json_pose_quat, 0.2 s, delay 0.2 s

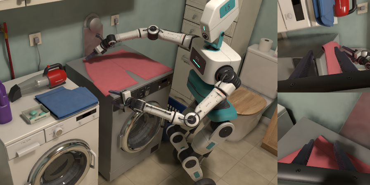R 741 -557 897, 54 -43 -72, -62 -78 0, 61. L 660 -54 866, 47 -83 -31, 15 -27 95, 67. Base. Camera 965 1445 1937, -25 -79 -56, -96 25 8
{"right": {"position": [0.741, -0.557, 0.897], "rotation": [0.124, 0.876, -0.305, 0.352], "gripper": 0.061}, "left": {"position": [0.660, -0.054, 0.866], "rotation": [0.569, 0.783, 0.203, 0.150], "gripper": 0.067}, "base": [0.000, 0.000, 0.000]}

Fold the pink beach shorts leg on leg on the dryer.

{"right": {"position": [0.744, -0.563, 0.882], "rotation": [0.124, 0.876, -0.306, 0.353]}, "left": {"position": [0.678, -0.086, 0.858], "rotation": [0.569, 0.783, 0.202, 0.150], "gripper": 0.060}}
